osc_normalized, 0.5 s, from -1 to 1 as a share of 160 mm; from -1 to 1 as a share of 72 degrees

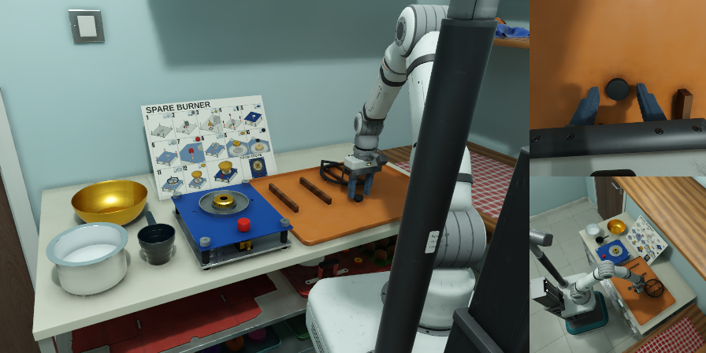R 546 -75 36, -1 0 -100, -22 97 0, 49. Base. Camera -451 436 585, 89 -18 -42, -19 -98 3

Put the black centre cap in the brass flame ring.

[0.003, -0.001, -0.043, 0.002, 0.003, 0.000, 0.20, 0.000, 0.000, 0.000]
